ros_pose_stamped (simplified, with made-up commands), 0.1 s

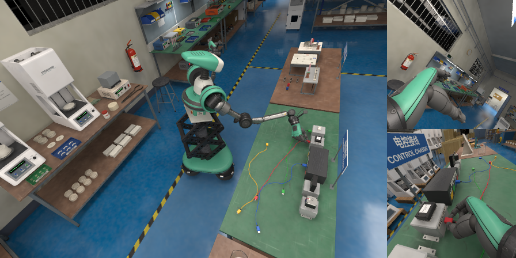R 617 -586 41, 49 -53 -69, -75 -67 -3, 0, tips 14 37 122, 16 60 124, 7 45 63, -10 43 56, -22 42 51. L 380 530 465, 70 71 -7, 64 -67 -38, 96, tips 15 12 123, 21 -106 124, 4 -106 125, -13 -107 122, -28 -104 102. Base. Camera -220 -1324 1170, 7 73 -68, 95 -26 -18
right_pose: {position: {x: 0.6167, y: -0.5861, z: 0.0414}, orientation: {x: 0.837, y: -0.381, z: 0.364, w: 0.150}}
right_gripper: {position: 0.0004}
right_thumb: {thumb_x: 0.0137, thumb_y: 0.0371, thumb_z: 0.1225}
right_index: {index_x: 0.0157, index_y: 0.0600, index_z: 0.1242}
right_middle: {middle_x: 0.0065, middle_y: 0.0449, middle_z: 0.0630}
right_ring: {ring_x: -0.0101, ring_y: 0.0426, ring_z: 0.0560}
right_little: {little_x: -0.0220, little_y: 0.0420, little_z: 0.0510}
left_pose: {position: {x: 0.3805, y: 0.5296, z: 0.4652}, orientation: {x: -0.717, y: -0.146, z: -0.564, w: 0.382}}
left_gripper: {position: 0.0960}
left_thumb: {thumb_x: 0.0150, thumb_y: 0.0120, thumb_z: 0.1231}
left_index: {index_x: 0.0211, index_y: -0.1057, index_z: 0.1242}
left_middle: {middle_x: 0.0039, middle_y: -0.1062, middle_z: 0.1253}
left_ring: {ring_x: -0.0126, ring_y: -0.1069, ring_z: 0.1215}
left_little: {little_x: -0.0281, little_y: -0.1044, little_z: 0.1022}
base: {forward: 0.0000, left: 0.0000, turn_left: 0.000}

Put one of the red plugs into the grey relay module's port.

right_pose: {position: {x: 0.6238, y: -0.5912, z: 0.0401}, orientation: {x: 0.835, y: -0.380, z: 0.369, w: 0.149}}
right_gripper: {position: 0.0000}
right_thumb: {thumb_x: 0.0220, thumb_y: 0.0727, thumb_z: 0.1027}
right_index: {index_x: 0.0241, index_y: 0.0221, index_z: 0.1011}
right_middle: {middle_x: 0.0065, middle_y: 0.0445, middle_z: 0.0631}
right_ring: {ring_x: -0.0105, ring_y: 0.0421, ring_z: 0.0564}
right_little: {little_x: -0.0216, little_y: 0.0421, little_z: 0.0512}
left_pose: {position: {x: 0.3822, y: 0.5284, z: 0.4651}, orientation: {x: -0.717, y: -0.146, z: -0.564, w: 0.383}}
